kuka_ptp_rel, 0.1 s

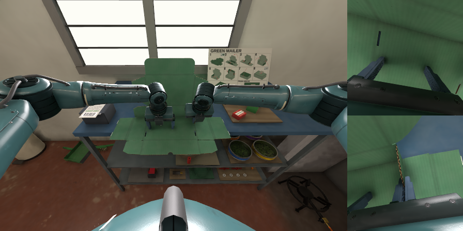R joints 93 31 -101 98 68 -72 71, 543 -105 858, 41 0 -91, 3 -100 1, 3. L joints 94 21 -104 89 83 -74 71, 519 59 837, 21 0 -98, 2 -100 0, 99. Torso joints 309. Base. Head 0 40. Camera 111 0 1247, 77 0 -64, 0 -100 0

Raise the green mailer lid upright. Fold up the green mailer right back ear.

R: PTP_REL {A1 -0.45, A2 -0.02, A3 -0.11, A4 -0.26, A5 -0.02, A6 0.30, A7 0.01}
R: GRIP(3.5)
L: GRIP(99.8)
